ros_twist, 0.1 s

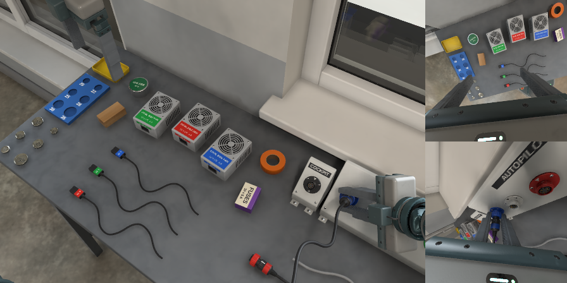R 674 -22 79, 15 65 -74, -54 -57 -62, 26. L 481 505 282, 0 0 -100, 0 -100 0, 128. Base. Camera 233 -140 858, 37 45 -81, 71 -70 -6

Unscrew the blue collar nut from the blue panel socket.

right_twist: {linear: {x: -0.001, y: 0.001, z: -0.001}, angular: {x: -0.53, y: -0.05, z: 0.51}}
right_gripper: {position: 0.000}
left_twist: {linear: {x: 0.000, y: 0.000, z: 0.000}, angular: {x: 0.00, y: 0.00, z: 0.00}}
left_gripper: {position: 0.128}
cmd_vel: {linear: {x: 0.000, y: 0.000}, angular: {z: 0.00}}
